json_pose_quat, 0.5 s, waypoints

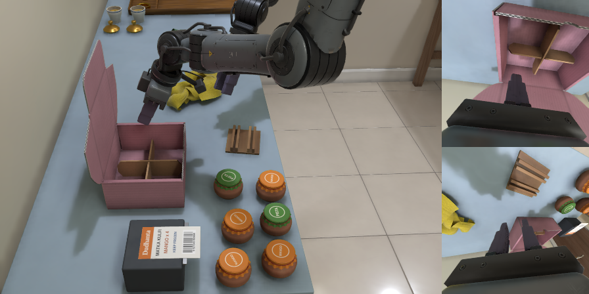R 292 -110 139, 26 41 -87, -62 77 18, 30. L 459 50 132, 43 6 -90, -15 99 0, 0. Base. Camera 148 880 754, 12 -77 -63, -99 -16 1
{"right": {"position": [0.292, -0.110, 0.139], "rotation": [0.196, -0.302, 0.919, 0.160], "gripper": 0.030}, "left": {"position": [0.459, 0.050, 0.132], "rotation": [0.220, -0.072, 0.973, 0.015], "gripper": 0.000}, "base": [0.000, 0.000, 0.000]}

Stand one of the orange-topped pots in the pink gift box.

{"left": {"position": [0.391, 0.100, 0.129], "rotation": [0.211, -0.153, 0.965, 0.032], "gripper": 0.040}}
